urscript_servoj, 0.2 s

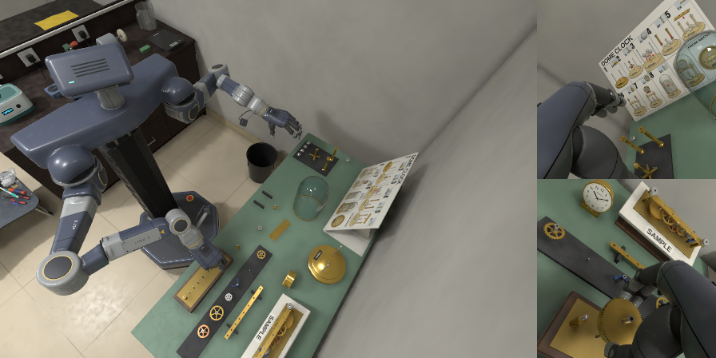R joints 38 93 -100 106 53 -69 78, 514 -119 109, 1 -2 -100, 100 -1 1, 47, tips 15 15 124, 24 77 125, 6 77 126, -10 43 56, -22 42 51. L joints 100 80 -70 125 53 -66 37, 438 419 258, 35 20 -91, -89 -21 -39, 96, tips 15 12 123, 21 -106 124, 4 -106 125, -13 -107 122, -28 -104 102. Torso joints 530. Base. Camera 780 -259 1108, -27 46 -85, 81 59 7
servoj([0.6648, 1.6241, -1.7443, 1.8492, 0.9191, -1.2101, 1.3613]) # right
rq_move(130) # right
set_thumb([0.015, 0.015, 0.124]) # right
set_index([0.024, 0.077, 0.125]) # right
set_middle([0.006, 0.077, 0.126]) # right
set_ring([-0.010, 0.043, 0.056]) # right
set_little([-0.022, 0.042, 0.051]) # right
servoj([1.7434, 1.4031, -1.2206, 2.1773, 0.9182, -1.1545, 0.6492]) # left
rq_move(0) # left
set_thumb([0.015, 0.012, 0.123]) # left
set_index([0.021, -0.106, 0.124]) # left
set_middle([0.004, -0.106, 0.125]) # left
set_ring([-0.013, -0.107, 0.122]) # left
set_little([-0.028, -0.104, 0.102]) # left
set_torso([0.530])
set_base([0.000, 0.000, 0.0000])

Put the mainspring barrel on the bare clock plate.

servoj([0.6817, 1.6137, -1.7545, 1.8744, 0.9041, -1.2136, 1.3709]) # right
rq_move(169) # right
set_thumb([0.016, 0.025, 0.123]) # right
set_index([0.023, 0.071, 0.124]) # right
set_middle([0.006, 0.070, 0.124]) # right
set_ring([-0.010, 0.043, 0.055]) # right
servoj([1.7440, 1.4025, -1.2214, 2.1777, 0.9181, -1.1544, 0.6493]) # left
